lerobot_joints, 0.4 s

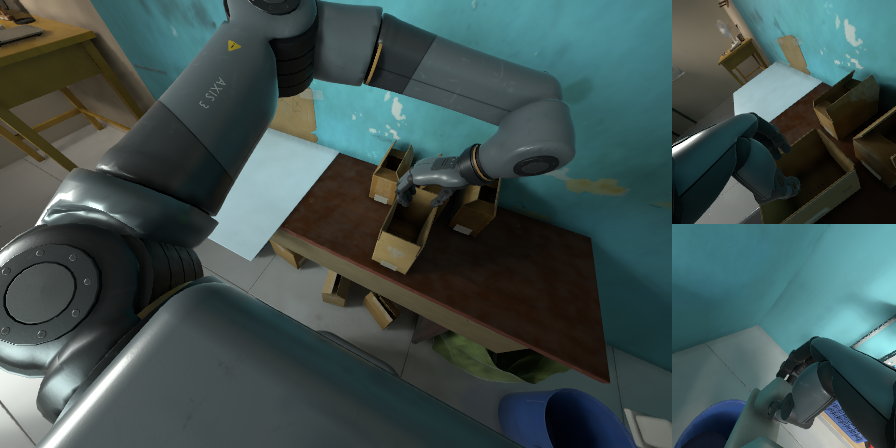R joints 30 105 -77 92 -138 48 -63, 348 -681 544, 2 -17 -98, 18 -97 17, 30, tips 17 20 124, 25 66 124, 6 67 124, -15 69 121. L joints 106 31 -93 85 -88 106 -25, 496 5 761, 9 -5 -99, -10 -99 4, 36, tips 17 -20 124, 26 -73 125, 6 -73 124, -15 -73 121. Torso joints 394. Camera 114 32 1137, 51 25 -82, 44 -90 0
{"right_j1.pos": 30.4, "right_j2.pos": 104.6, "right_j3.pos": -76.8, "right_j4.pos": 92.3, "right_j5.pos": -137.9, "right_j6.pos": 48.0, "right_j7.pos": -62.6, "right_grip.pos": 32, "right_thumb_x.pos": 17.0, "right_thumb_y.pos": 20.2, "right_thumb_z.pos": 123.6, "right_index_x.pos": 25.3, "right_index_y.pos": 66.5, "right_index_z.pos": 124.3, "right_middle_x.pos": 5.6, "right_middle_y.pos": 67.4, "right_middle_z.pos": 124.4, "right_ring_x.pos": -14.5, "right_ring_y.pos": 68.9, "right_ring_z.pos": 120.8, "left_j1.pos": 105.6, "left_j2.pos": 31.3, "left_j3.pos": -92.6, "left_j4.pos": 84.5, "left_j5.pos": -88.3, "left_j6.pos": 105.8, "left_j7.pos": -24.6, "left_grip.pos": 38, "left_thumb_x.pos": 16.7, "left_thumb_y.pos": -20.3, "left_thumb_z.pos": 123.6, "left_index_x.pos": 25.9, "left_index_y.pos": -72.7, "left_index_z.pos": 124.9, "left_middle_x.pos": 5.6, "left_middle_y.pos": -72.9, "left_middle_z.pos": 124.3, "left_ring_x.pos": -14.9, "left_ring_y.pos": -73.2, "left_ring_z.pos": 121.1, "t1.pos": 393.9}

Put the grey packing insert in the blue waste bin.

{"right_j1.pos": 25.6, "right_j2.pos": 99.3, "right_j3.pos": -79.9, "right_j4.pos": 87.7, "right_j5.pos": -144.3, "right_j6.pos": 44.9, "right_j7.pos": -53.1, "right_grip.pos": 16, "right_thumb_x.pos": 18.1, "right_thumb_y.pos": 34.9, "right_thumb_z.pos": 120.3, "right_index_x.pos": 25.2, "right_index_y.pos": 59.1, "right_index_z.pos": 122.3, "right_middle_x.pos": 5.6, "right_middle_y.pos": 63.8, "right_middle_z.pos": 123.4, "right_ring_x.pos": -14.1, "right_ring_y.pos": 67.0, "right_ring_z.pos": 120.8, "left_j1.pos": 110.1, "left_j2.pos": 22.0, "left_j3.pos": -98.9, "left_j4.pos": 74.3, "left_j5.pos": -80.2, "left_j6.pos": 104.2, "left_j7.pos": -28.5, "left_grip.pos": 37, "left_thumb_x.pos": 16.6, "left_thumb_y.pos": -20.2, "left_thumb_z.pos": 124.1, "left_index_x.pos": 25.5, "left_index_y.pos": -72.9, "left_index_z.pos": 124.9, "left_middle_x.pos": 5.6, "left_middle_y.pos": -72.9, "left_middle_z.pos": 124.3, "left_ring_x.pos": -15.4, "left_ring_y.pos": -73.1, "left_ring_z.pos": 121.1, "t1.pos": 394.2}
